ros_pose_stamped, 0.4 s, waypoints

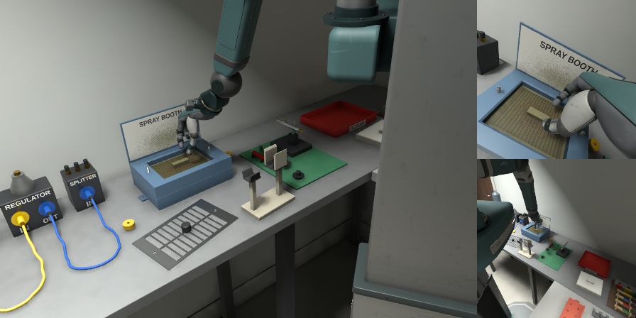R 169 615 102, -25 18 -95, 58 82 0, 18, tips 15 24 124, 15 70 125, 6 44 74. Camera -653 119 590, 80 33 -49, 35 -93 -7
pose: {position: {x: 0.1694, y: 0.6151, z: 0.1022}, orientation: {x: -0.299, y: -0.941, z: -0.047, w: 0.150}}
gripper: {position: 0.0182}
thumb: {thumb_x: 0.0151, thumb_y: 0.0236, thumb_z: 0.1242}
index: {index_x: 0.0151, index_y: 0.0699, index_z: 0.1255}
middle: {middle_x: 0.0064, middle_y: 0.0438, middle_z: 0.0741}

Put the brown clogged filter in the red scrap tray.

pose: {position: {x: 0.1557, y: 0.6245, z: 0.0734}, orientation: {x: -0.288, y: -0.944, z: -0.048, w: 0.152}}
gripper: {position: 0.0115}
thumb: {thumb_x: 0.0157, thumb_y: 0.0266, thumb_z: 0.1237}
index: {index_x: 0.0156, index_y: 0.0670, index_z: 0.1244}
middle: {middle_x: 0.0065, middle_y: 0.0436, middle_z: 0.0740}
